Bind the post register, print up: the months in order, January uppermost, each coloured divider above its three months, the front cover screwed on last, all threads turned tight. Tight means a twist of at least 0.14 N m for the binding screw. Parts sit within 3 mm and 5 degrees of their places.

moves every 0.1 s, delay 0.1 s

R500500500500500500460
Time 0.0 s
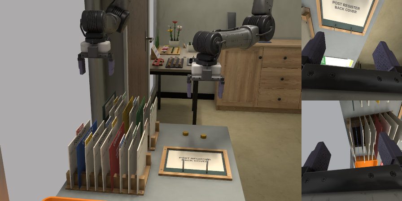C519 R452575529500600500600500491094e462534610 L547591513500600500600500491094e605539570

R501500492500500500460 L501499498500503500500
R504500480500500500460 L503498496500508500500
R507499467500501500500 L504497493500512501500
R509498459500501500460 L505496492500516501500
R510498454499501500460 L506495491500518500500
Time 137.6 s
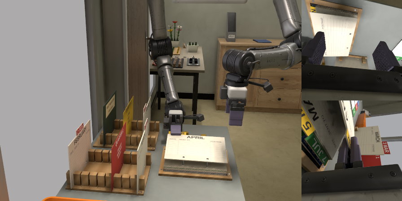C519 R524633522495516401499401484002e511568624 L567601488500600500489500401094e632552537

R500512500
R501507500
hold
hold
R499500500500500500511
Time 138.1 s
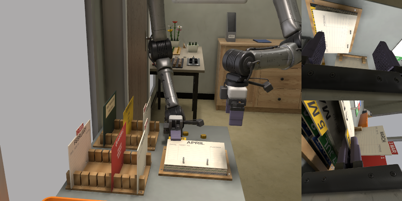C519 R524638522495516401499401484002e511569619 L567601488500600500488500401094e632552537

hold
hold
hold
hold
hold
R501500501500500500510
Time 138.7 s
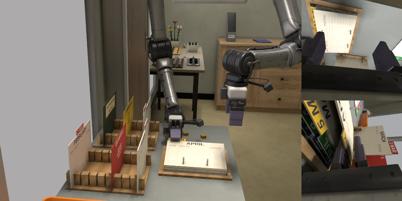C519 R523638522495516401499401484013e511569619 L567601488500600500489500401094e632552537

R501500506
R502500513
R503500522
R504498528
R505499529502499503500
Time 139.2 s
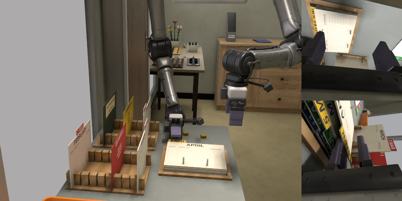C519 R524638527495516401499401484023e511568624 L567601488500600500488500401094e632552537

R505500525505496508490
R504501519508494511500
R503502515509494513500
R503502512509493514500
R502501510510492514500
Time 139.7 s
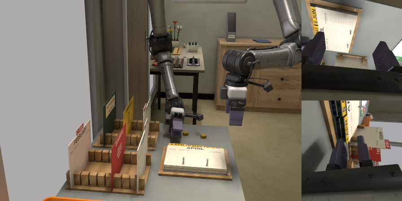C519 R526638540499526404515405474020e512564636 L566601488500600500489500401094e632552537

R499499508510492514500
R498498506510492514500
R497496503510492514500
R496495502510492514500
R494493500510491514500
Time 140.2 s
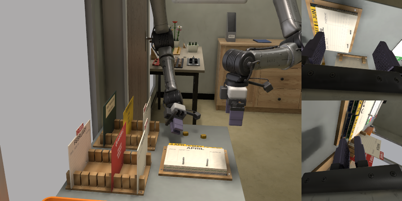C519 R526637544504544410544419462013e515561643 L567601488500600500489500401094e632552537

R492491499510491514500
R490487498510491513500
R490485497511491513500
R488483497511491513500e498498505
R487481496511492513500e496499503
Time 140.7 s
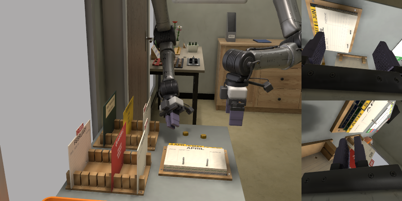C519 R522632543504562422570442458013e518558647 L567601488500600500489500401094e632552537

R486478497512493513500
R486475498513493513500
R485474499513494512500
R483473500513495512500
R482472502514496512500
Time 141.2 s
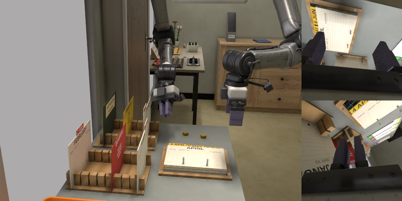C519 R514619542497579438586471459013e516558648 L567601488500600500489500401094e632552537

R481472503515497512500
R480474504517498510500
R479476506518499508500
R476480508518498506500
R473485511519497503500
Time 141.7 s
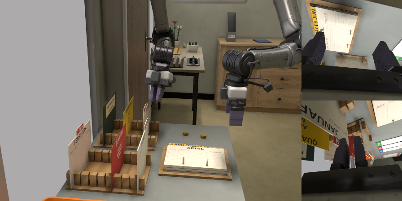C519 R503604544483591463592501460013e515561643 L567601488500600500489500401094e632552537

R470490513518495500500
R469495514517493497500
R468501516515491494500
R469504517512490492500
R472507517509489491500
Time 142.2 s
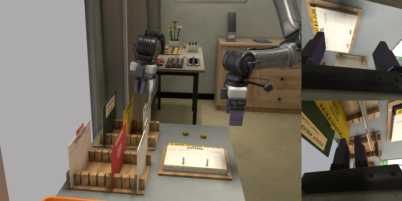C519 R487599551487599492596510473013e502565636 L567601488500600500488500401094e632552537

R476509514506489491500
R485518509503493494500
R495530503
R501535501500500499500
R501531500
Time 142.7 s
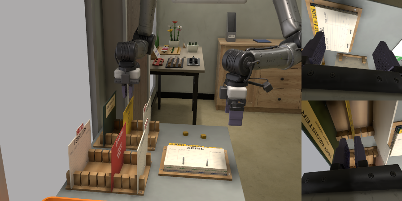C519 R477608557500600500599500488013e491564637 L566601488500600500488500401094e632552537

R500522500
R500514500
R500507500
hold
hold
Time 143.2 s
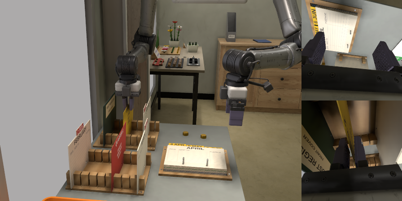C519 R477619557500600500599500488013e492564637 L567601488500600500489500401094e632552537

R500500500
R500500500500500500487
hold
hold
hold
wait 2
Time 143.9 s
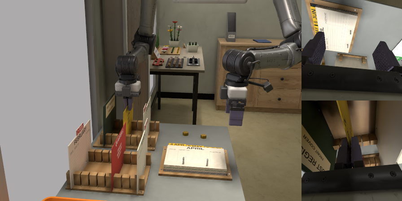C519 R477619557500600500599500488002e492564637 L567601488500600500489500401094e632552537

hold
R502492500498500500500
R502480499496500500500
R501467498493500500500
R500457497489500500500
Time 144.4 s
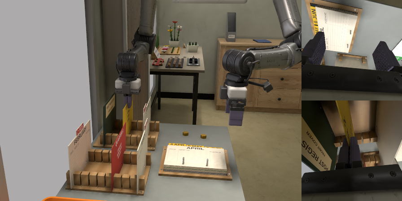C519 R477615557499600498599501488001e492564638 L566601488500600500488500401094e632552537

R497454492487502501500
R494454485487504502500
R491456475487506503500
R489458469487507503500e503510479
R489464465487508503500e504512472
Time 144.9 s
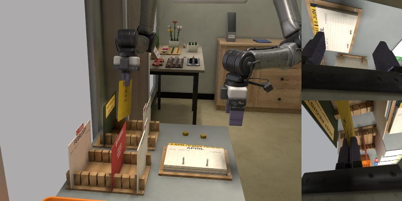C519 R475591551495597475598501483001e492563640 L567601488500600500489500401094e632552537

R490471462487508503500e503512468
R493475462486508502500
R497478464486507501500
R502482469485506501500
R508485473484505499500
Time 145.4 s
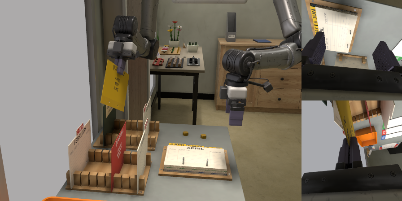C519 R470575531486587453595499469001e495569625 L567601488500600500488500401094e632552537

R517490481484502497500
R524495487484500494500
R531500494485498491500
R537503497486497489500
R541509496486496488500
